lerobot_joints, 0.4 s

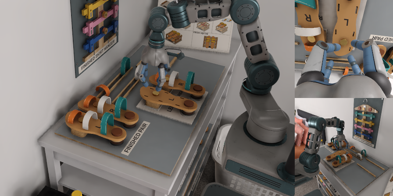R joints 58 -83 20 91 1 69 -32, 514 25 120, 0 -1 -100, 56 83 0, 38, tips 0 -26 157, 42 0 161, 0 30 159, -64 0 159. Torso joints 503. Base. Camera 36 1078 876, 34 -73 -59, -88 -47 6
{"j1.pos": 58.1, "j2.pos": -83.0, "j3.pos": 19.6, "j4.pos": 91.2, "j5.pos": 1.4, "j6.pos": 69.1, "j7.pos": -32.1, "grip.pos": 24, "thumb_x.pos": 0.0, "thumb_y.pos": -26.5, "thumb_z.pos": 157.2, "index_x.pos": 41.8, "index_y.pos": 0.0, "index_z.pos": 161.1, "middle_x.pos": 0.0, "middle_y.pos": 30.3, "middle_z.pos": 159.5, "ring_x.pos": -64.5, "ring_y.pos": 0.0, "ring_z.pos": 159.5, "t1.pos": 502.7, "forward.pos": 0.0, "left.pos": 0.0, "turn_left.pos": 0.0}

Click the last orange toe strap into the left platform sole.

{"j1.pos": 45.4, "j2.pos": -71.9, "j3.pos": 32.1, "j4.pos": 74.0, "j5.pos": 15.0, "j6.pos": 72.8, "j7.pos": -55.7, "grip.pos": 21, "thumb_x.pos": 0.0, "thumb_y.pos": -26.6, "thumb_z.pos": 157.7, "index_x.pos": 35.4, "index_y.pos": 0.0, "index_z.pos": 157.9, "middle_x.pos": 0.0, "middle_y.pos": 27.7, "middle_z.pos": 158.2, "ring_x.pos": -56.7, "ring_y.pos": 0.0, "ring_z.pos": 157.7, "t1.pos": 501.7, "forward.pos": 0.0, "left.pos": 0.0, "turn_left.pos": 0.0}
